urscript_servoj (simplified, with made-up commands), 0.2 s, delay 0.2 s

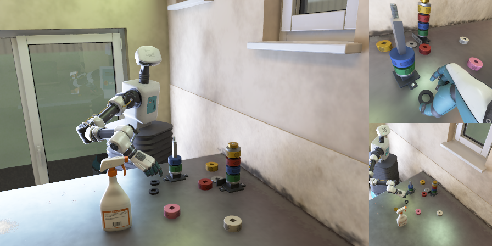R joints 21 71 92 96 -63 5, 515 -465 57, -2 47 -88, 100 4 0, 39, tips 15 10 124, 15 84 125, 6 44 74, -10 40 66, -22 39 60. Torso joints 200. Base. Camera 1416 -1449 665, -57 78 -27, 81 58 -3
servoj([0.3648, 1.2384, 1.6054, 1.6757, -1.1031, 0.0946])
rq_move(150)
set_thumb([0.015, 0.010, 0.124])
set_index([0.015, 0.084, 0.125])
set_middle([0.006, 0.044, 0.074])
set_ring([-0.010, 0.040, 0.066])
set_little([-0.022, 0.039, 0.060])
set_torso([0.200])
set_base([0.000, 0.000, 0.0000])

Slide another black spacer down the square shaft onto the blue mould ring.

servoj([0.3421, 1.1772, 1.5772, 1.6335, -1.0862, 0.0523])
set_index([0.015, 0.085, 0.125])
set_middle([0.006, 0.044, 0.075])
set_ring([-0.010, 0.041, 0.066])
set_little([-0.021, 0.039, 0.059])
set_base([0.000, 0.000, 0.0002])
